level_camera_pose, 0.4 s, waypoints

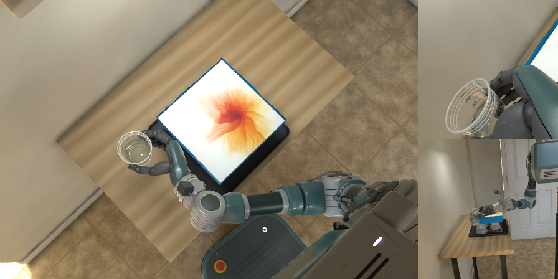R -155 1035 214, -94 28 21, 25 9 96, 61, tips 15 7 124, 21 84 126, 4 83 125, -13 83 122, -27 81 109. Base. Camera 1224, 1 97 23, 100 -1 0
R461759303406528521525509596061t500500500i500500500m500500500r500500500l500500500 B500500500

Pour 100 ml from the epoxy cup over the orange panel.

R479751317405531491491501600046t500508500i500496500m500497500r500499500l500501500
